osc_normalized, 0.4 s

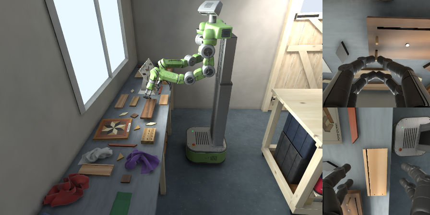R 457 62 923, -1 3 -100, -100 2 1, 104, tips 19 -60 147, 18 60 147, -18 60 147, -18 -60 147. L 608 188 905, 37 -1 -93, 2 100 0, 2, tips 18 8 147, 18 -10 146, -18 -6 146, -18 6 146. Base. Camera 284 1769 1729, 11 -85 -51, -99 -10 -5

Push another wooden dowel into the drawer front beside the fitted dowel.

[0.000, 0.000, 0.000, 0.000, 0.000, 0.000, -0.65, 0.000, 0.000, 0.000, 0.000, 0.000, 0.000, 0.000, 0.000, 0.000, 0.000, 0.000, 0.000, 0.002, 0.000, -0.014, 0.000, 0.000, 0.000, 1.00, 0.000, 0.000, 0.000, 0.000, 0.000, 0.000, 0.000, 0.000, 0.000, 0.000, 0.000, 0.000, 0.000, 0.000, 0.000]
